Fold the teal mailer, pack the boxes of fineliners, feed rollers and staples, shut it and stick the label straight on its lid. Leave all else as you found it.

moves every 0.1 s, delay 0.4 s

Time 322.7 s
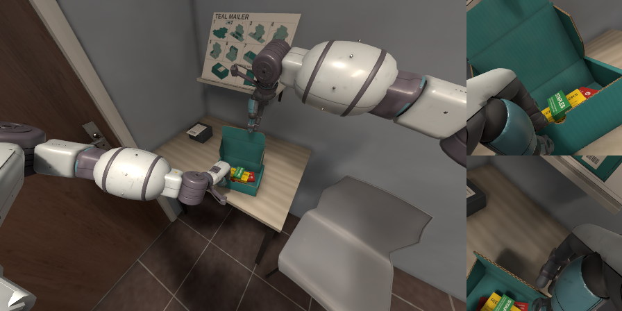C544 R520584381482595475525529592014t522540653i530574654m506574654e615533299 L495642358513595530462533413000t520452653i527435655m505435654e369557318 E518544

R496504490t500503500i500495500m500495500e501498499
R496506489501501500500t500503501i500496500m500496500e503500498
R495508487504501499500t500503501
R495509488507501498500t500504500m500500499
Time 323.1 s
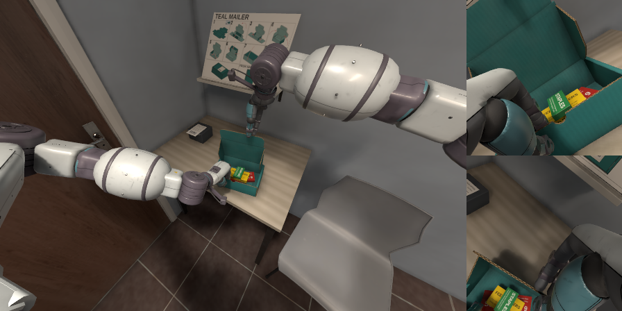C544 R518585375482595475526529592004t521544653i530568655m506568655e617534298 L495642358513595530462533413000t520452653i527435655m505435654e369557318 E518544

R496507490510501497500t500504500i500499500m500499500
R498507494513501496500t501506498i500495498m500498499
R500507498514501495500
R501507501509501497500
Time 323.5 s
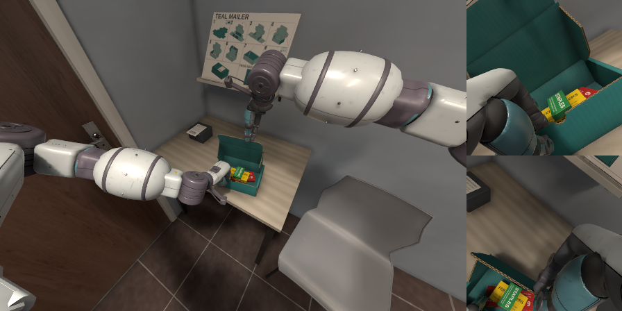C544 R516587371483596479527525593000t521546654i530565655m506565655e618534297 L495642358513595530462533413000t520452653i527435655m505435654e369557318 E518544

Rt500507498i499498499
R501506503
R501506503500500499500
hold
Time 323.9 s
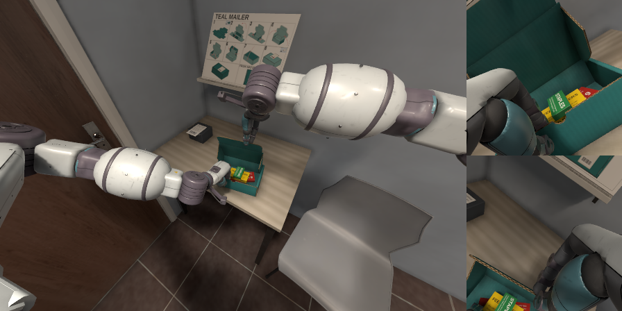C544 R516589369488599497529506596000t522547654i530563654m506564654e620535296 L495642358513594530462533413000t520452653i527435655m505435654e369557318 E518544

hold
hold
R501507502
R501509502499501500500
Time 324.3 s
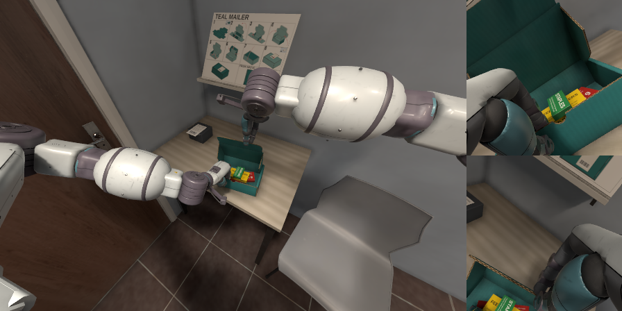C544 R516589369489599498529505596000t521546654i529563654m506564654e620535296 L495642358513594530462533413000t520452653i527435655m505435654e369557318 E518544

R501511501
R501511502
R501511502499500501500e499502500
R501511503
hold
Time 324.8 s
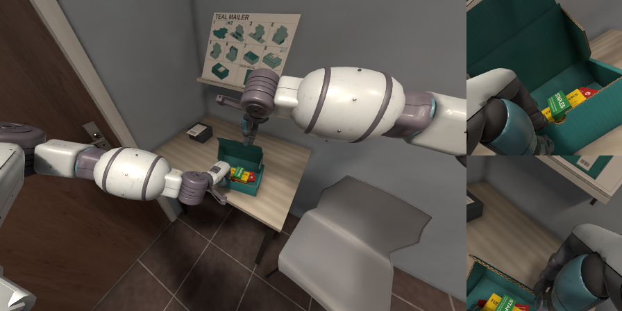C544 R516590369489599498529505595000t521546654i529563654m506564654e620535296 L495642358513594530462533413000t520452653i527435655m505435654e369557318 E518544

hold
Lm501510495
hold
hold
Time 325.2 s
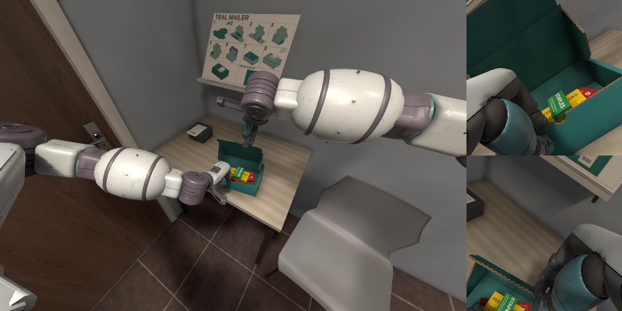C544 R515591368488599497529506595000t521545654i529562654m506564654e620535296 L495642359513594530462533413000t520452653i527435655m505435654e369557318 E518544

R502510504501501499500
R502511504502501499500
R502512504503501499500
R502512505503501499500
R502513506503501498500
hold
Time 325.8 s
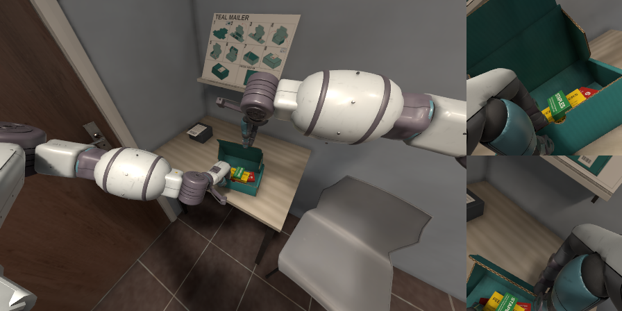C544 R515591368488599499530505595000t521544654i529562654m506563653e620536297 L495642359513594530462533413000t520452653i527435655m505435654e369557318 E518544

R502512505501500499500
hold
R502506503
hold
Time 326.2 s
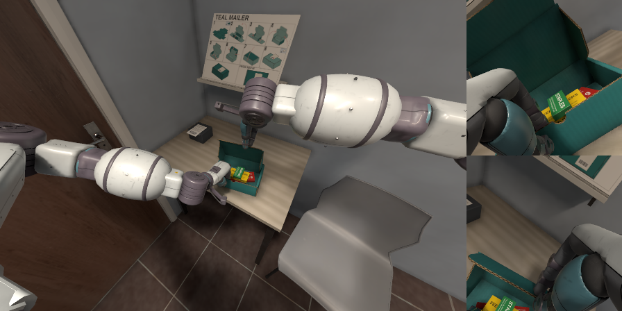C544 R515592369490599503530501595000t521543654i529561653m506563653e620536297 L495642359513594530462533413000t520452653i527435655m505435654e369557318 E518544

hold
hold
hold
hold
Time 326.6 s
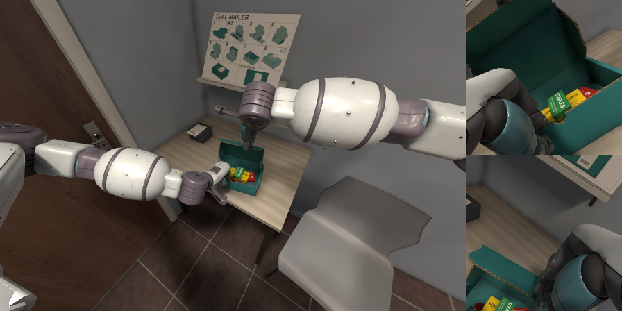C544 R516593369491600503530500595000t521543654i529561653m506564653e620537296 L495642358513594530462533413000t520452653i527435655m505435654e369557318 E518544

hold
R502506503504501499500
R502508503509502498500
R501511501512502496500
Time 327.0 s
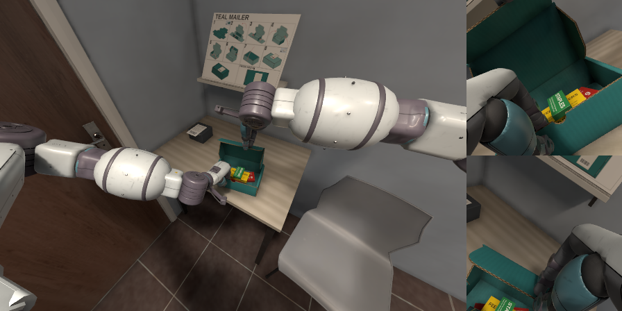C544 R516594369491599503530500595000t521544654i529561653m506564653e620537296 L495642358513594530462533413000t520452653i527435655m505435654e369557318 E518544

R501513500513502495500e498506502
R501514500514502495500e497507502
R501515501514502496500e497509502
R501515501513502496500t501508497i500497499m500498499e495511503
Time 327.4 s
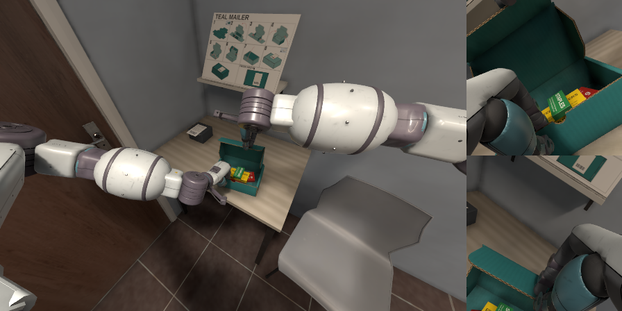C544 R516594369493599511531491595000t521545654i529561653m506564654e620537296 L495642358513594530462533413000t520452653i527435655m505435654e369557318 E518544

R501516501512502496500t501509497e494512504
R501515502511501496500i500496498
R501513502510501497500t501509497i500495498m500498500
R501511502507501498500t502510497
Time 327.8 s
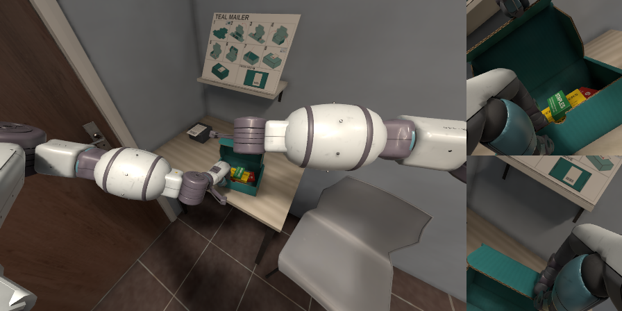C544 R516599369499595530532472590000t521547653i529562654m506564654e619540297 L495642358513594530462533413000t520452653i527435655m505435654e369557318 E518544

R500508502504501498500t502511497i500493498
Rm500498500
R501504503t502513495i500492497
Rm501498499
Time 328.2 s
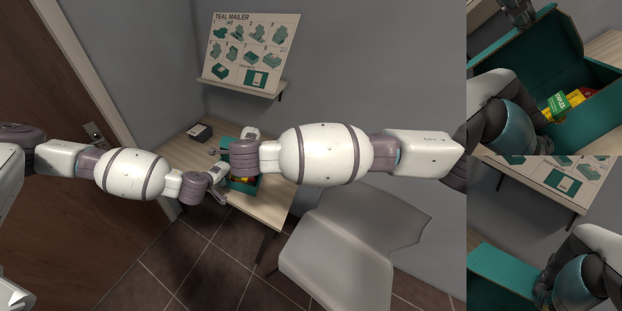C544 R516603370504590544532457585000t521549653i530563654m506562653e617544298 L495642358513594530462533413000t520452653i527435655m505435654e369557318 E518544

Rt502515495i499492497
R501502502i499492497
R501501503500499501500t502515495
R499499506499496501500t502505497i500500499m499506501
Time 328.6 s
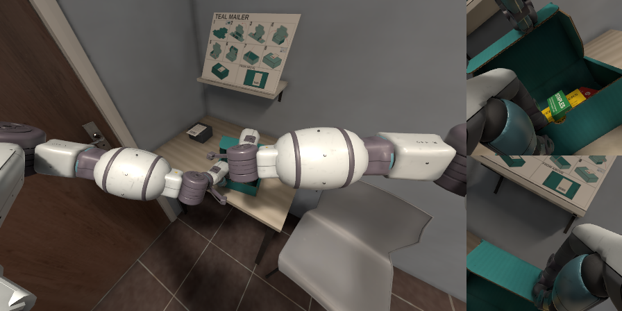C544 R516604370505589546531455583000t521549653i530561654m506561653e616546298 L495642358513594530462533413000t520452653i527435655m505435654e369557318 E518544

R498497510498492501500t501487500i500515501m499518502e508490495
R499496512t501476502i501527501m499524503
R501497511500497500500t500475502i500522501m500528503
R502500509500499500500t500485501i500517500m501522501
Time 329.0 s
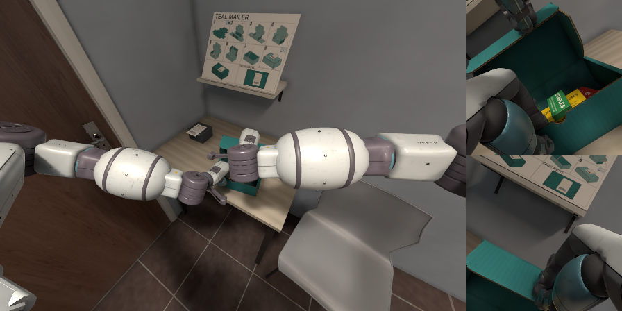C544 R516604370504589546531455584000t521549653i530562654m507561652e616546298 L495642358513594530462533413000t520452653i527435655m505435654e369557318 E518544

R503501510t500494499m501516499 Lt504470487i501522490m501510494
R504501510501500500500m500510499
R503501510
R503501509502500500500m500499501 Li498518493
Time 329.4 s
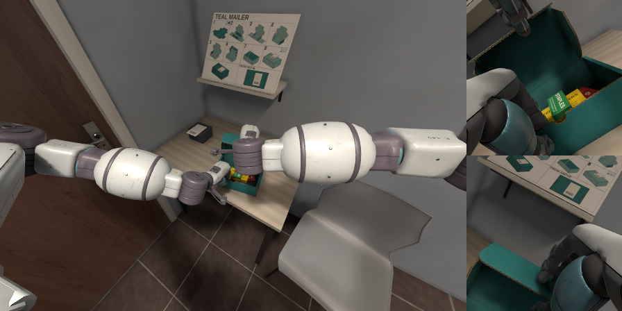C544 R515602374501589545525456586039t521527654i530586655m506586655e618543297 L495642358513594530462533413000t520452653i527435655m505435654e369557318 E518544

R502500508502500500500m500494501
R502499506m500493501e499497501
R501499505
R501499504
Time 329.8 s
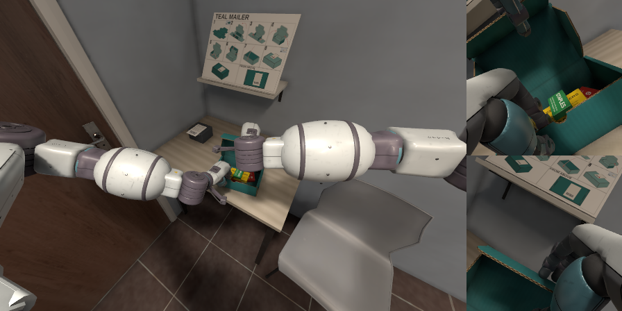C544 R517602377501589546525455586051t521524653i530592655m506599654e618543297 L495642358513595530463533413000t521453653i532435655m505435653e369557318 E518544

R501499504
R501499505497500501500
R501501505494500501500
R501502506489499502500
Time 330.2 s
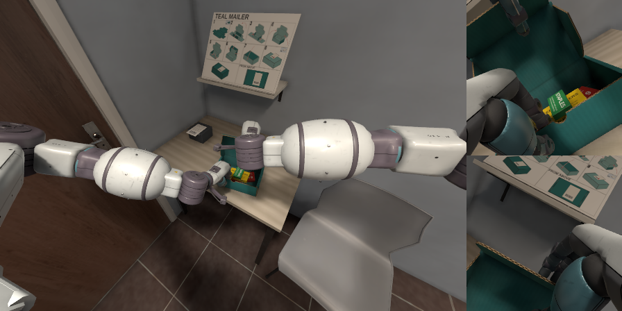C544 R517601379501588548525454585048t521524653i530592655m506592655e618542297 L495642358513595529463532413000t521452653i532435656m505435653e369557318 E518544

R500504506486498503500e502491499
R501504505484498504500e500490500
R500505503484499504500e500492500
R500506502484499504500e499495501
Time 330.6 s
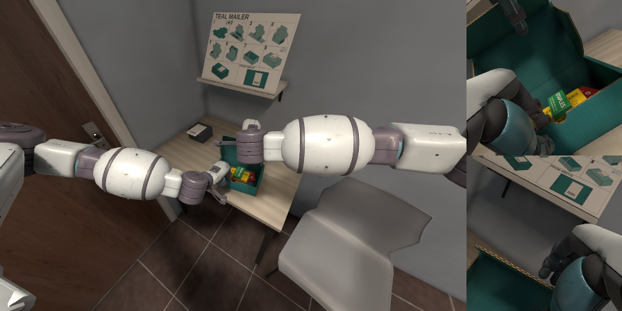C544 R517602381500592540525461589047t521524653i530592655m506592655e618541297 L495642358513595529463532413000t521452653i532435656m505435653e369557318 E518544

R500505503484498504500e497495502
R500507502483498504500e498497502
R500505503484498504500e496498503
R499507503484498504500e494500504 Lt504470487i496519491
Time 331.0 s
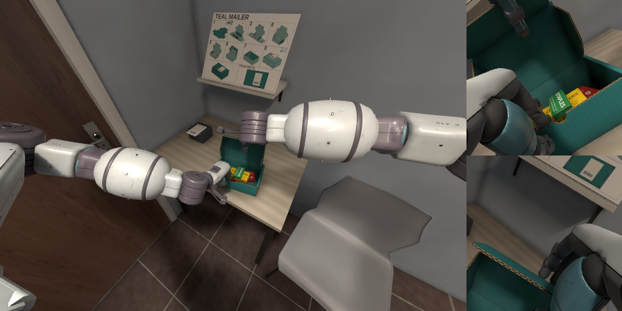C544 R517604381494598519524483595047t521524653i530592655m506592655e618538297 L495642358513595529463532413000t521452653i532435656m505435653e369557318 E518544

R499507502485499504500e494501504
R497509496 Lt505470487i498520491
R496511490499500501500 Li503524489
R497509491i499497499
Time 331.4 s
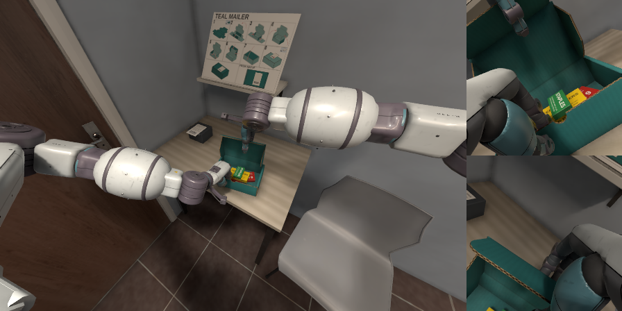C544 R516606381490599499522503597048t521524653i530592655m506592655e617537298 L495642358513595529463532413000t521452653i532435656m505435653e369557318 E518544

R499506496t500504500m500498499
R500505500t500510499i500492499m500496499 Li501522490
Rt501517497i500487498m500493498
R501504500t501515498i500489499m500494499
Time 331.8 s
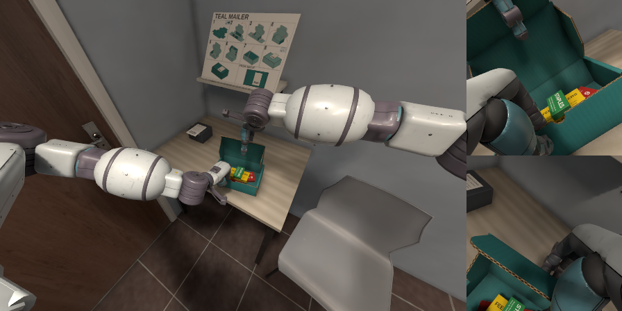C544 R515608379487599490521512597051t522522653i530595655m506593655e616538299 L495642358513595530462532413000t520452653i527435655m505435653e369557318 E518544

R503500501498501500500t500501501i500496500m500498500
R505495502497503499500t499491502i500501500m500501500
R505487503494503500500
R503478502491501502500t499494500i500502500m500501500e498486501
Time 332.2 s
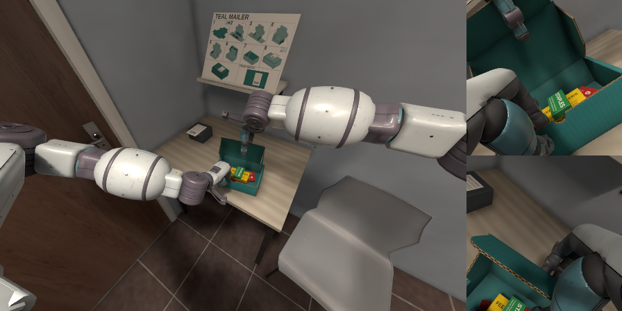C544 R515608378487599491522511597044t522529652i530594655m506593654e616538299 L495642358513595530462533413000t521452653i529435655m505435653e369557318 E518544

R502471502489499503500t500496500m500502500e498484501
R501469502488498503500t500497500i500502500m500503500e495485503
R500472499488499503500m500503500e493488504
R498473497488499503500t500498500e494489503
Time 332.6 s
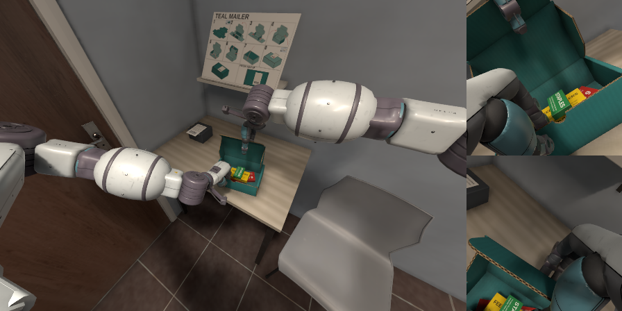C544 R516604378487598487525516596051t522523653i530595655m506594655e616537299 L495642358513595530462533413000t521452653i529435655m505435653e369557317 E518544

R497479495490499503500e494491503
R497485494492499502500
R498492497495499501500
R500497499
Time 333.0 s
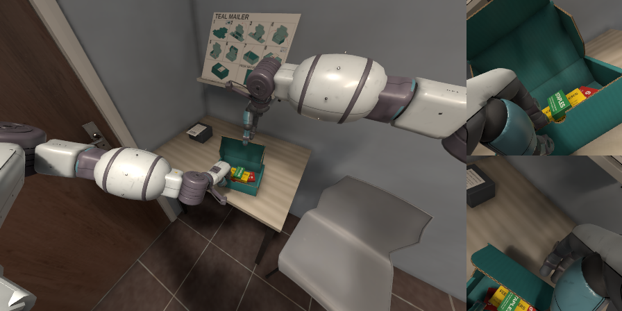C544 R516592377483594471522533592057t521520653i530597655m506597655e614531300 L495643358513595530462533413000t521452653i529435655m505435653e369557318 E518544

hold
hold
R501502501499501500500t500502500i500498500m500498500
R502505500t500506500i500495500m500494500
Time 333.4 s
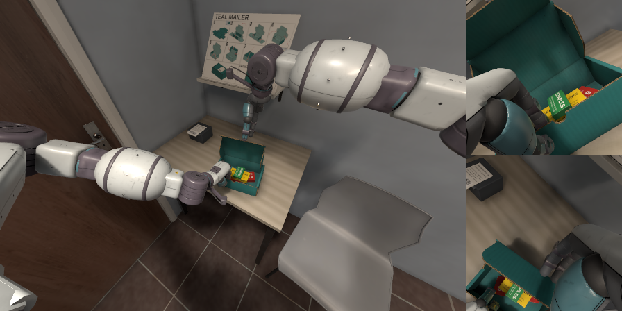C544 R515587375481590461520542589058t521519653i530597655m506597655e612529301 L495643358513595530462533413000t521452653i529435655m505434653e369557318 E518544

R503506499498501501500t500509500i500491500m500491500
R503506499497501501500t500511500i500489500m500490500
R503505500497501500500t500511500i500489500m500489500
R503505500498501500500t500510500i500489500m500489500
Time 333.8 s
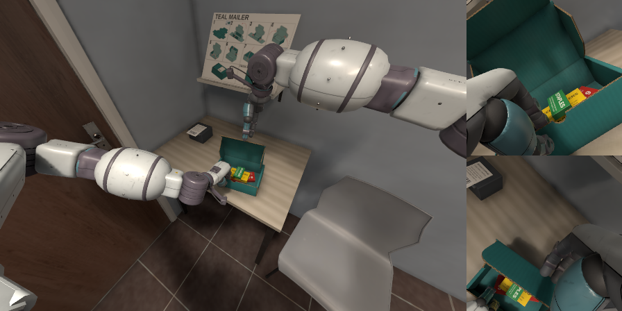C544 R515587375481590461520543588056t521520653i530597655m506596655e612529301 L495643358513595530462533413000t521452653i529435655m505434653e369557318 E518544

R502504501t500508500i500494500m500495500
R502504502499500500500t500503500i500495500m500496500
R501503503t500499500i500498500m500499500
R500503503t500505499i500494499m500496499
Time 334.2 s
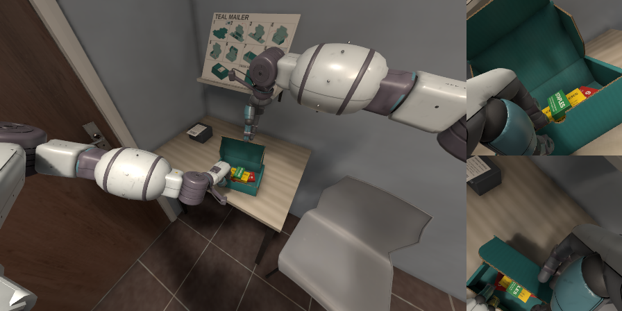C544 R516589374480588458521546586031t521532653i530584655m506583655e612530301 L495643358513595530462533413000t521452653i529435655m505434653e369557318 E518544

R500503503t500501500i500499500m500499500
R500503502t500502500
R501503502i500502500
R501503503
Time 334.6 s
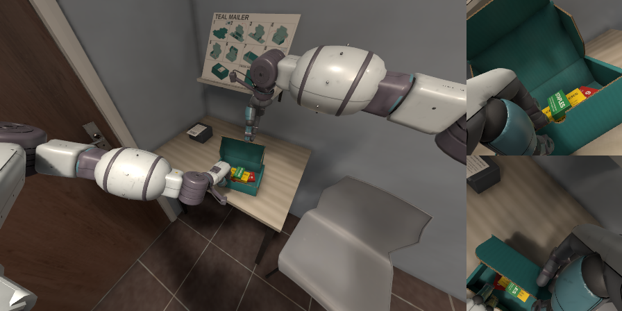C544 R517590375480588457521547586021t521536653i530578655m506578655e612531301 L495643358513595530462533413000t521452653i529435655m505434653e369557318 E518544

hold
R499502501501500500500
R498504496507501498500
R497507492514501496500
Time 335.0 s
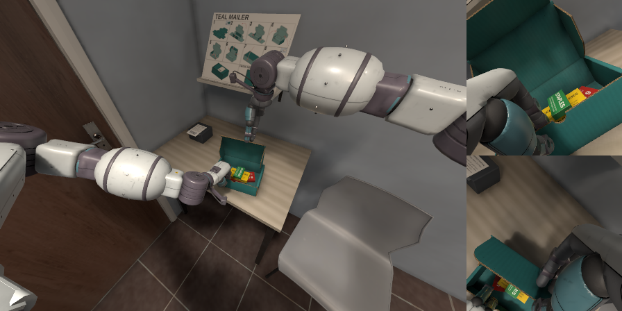C544 R517591376480588457521547586018t521538653i530577655m506577655e612532301 L495643358513595530462533413000t521452653i529435655m505434653e369557318 E518544

R497508490519501494500e514493491
R497509490519502494500e512494492
R497509493519502494500e507495495
R498508495519502495500e505498496
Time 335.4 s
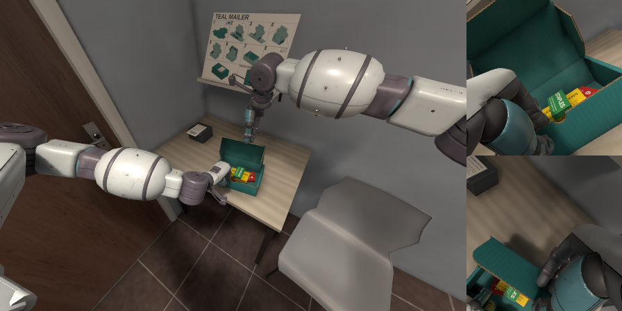C544 R517593375482592466523538590018t521538653i530577654m506577655e614531300 L495643358513595530462533413000t521452653i529435655m505435653e369557318 E518544

R498510495518502495500e503501498
R498510494518502495500m500501500e502504499
R498511496518501494500e499506501
R499511498516501495500e497507502
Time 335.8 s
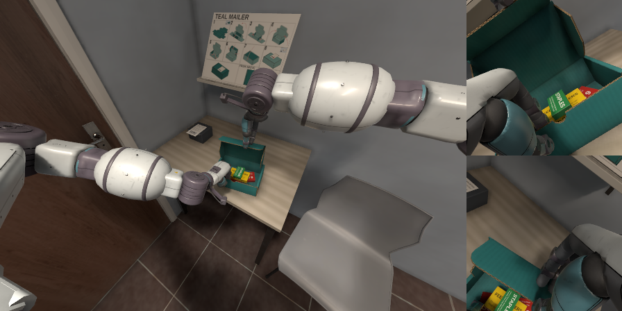C544 R516595373488599489527513595019t521538653i530577654m506577655e617529298 L495642358513595530462533413000t521452653i529435655m505434653e369557318 E518544

R499510500512501496500
R500509501509501497500
R500508503
R501507505499500500500t501502499
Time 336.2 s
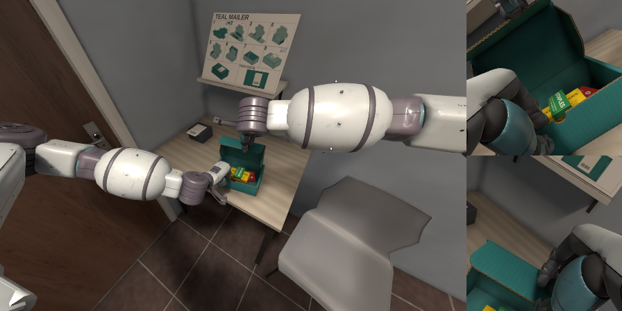C544 R516599372496598518529484594019t521538653i530577654m506578654e618531297 L495643358513595530462533413000t521452653i529435655m505434653e369557318 E518544

R502507506495500501500
R502506505494500502500
R501505503495500502500t500500501
Rt500499501m500504502
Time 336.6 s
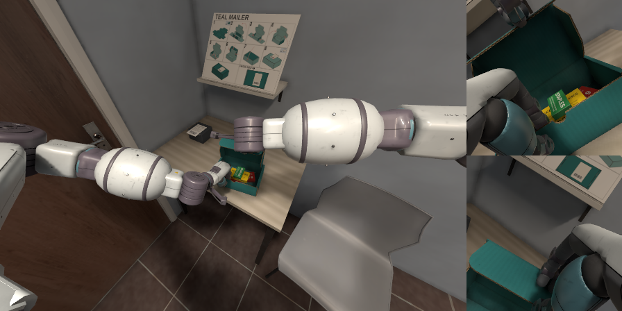C544 R515601372499597526529476593019t521538653i530577654m506577654e617533298 L495643358513595530462533413000t521452652i529435655m505434653e369557318 E518544

R501503502499500500500
Rm500505502
Rt500502500i500499500m500502502
R500503503499501500500t500506500i500496500m500498501
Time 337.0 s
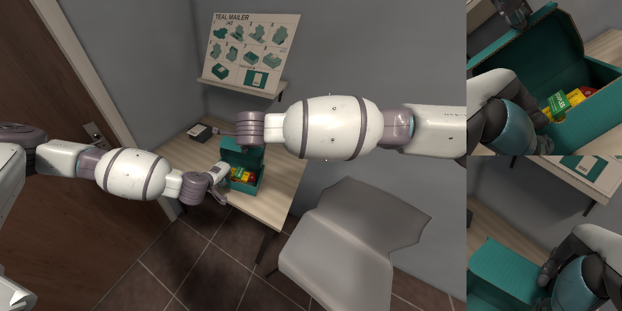C544 R516602373497598520529482594017t522539653i530577654m506575653e617533298 L495643358513595530462533413000t521452652i529435655m505434653e369557318 E518544

R500503504m500497501
R500503504499501500500t500505500i500496500m500497501
R502503505t500505500i500496500m500498501
R502502506t500505499i500496500m500498501
R503502508t500505499i500496500m500498501e501498500
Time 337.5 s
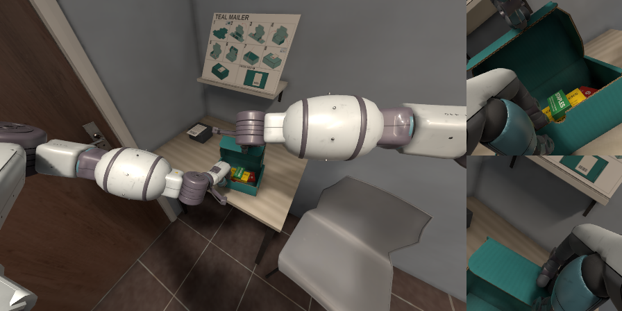C544 R516602373497598520530482594014t522541653i530576654m506575653e617533298 L495643358513595530462533413000t521452652i529435655m505434653e369557318 E518544

R503502507t500504500i500496501m500498502e500498500
R502503506501501500500i500497501m500498502e499500501
R501504503507501498500t500501500i500499500m500502501e497503502
R500507499514501495500t501514495i500491496m500497499e494507504
